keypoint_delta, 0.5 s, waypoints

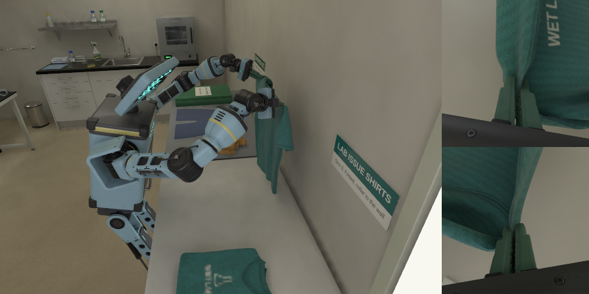R 226 428 1060, 70 36 62, 1 -87 49, 3. L 194 424 1450, 80 34 -49, -20 93 32, 4. Base. Camera 1042, -2 50 87, 100 3 0

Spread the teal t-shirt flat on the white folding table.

R467574508491542470501538478 L469573485491535527496546528 B500500500
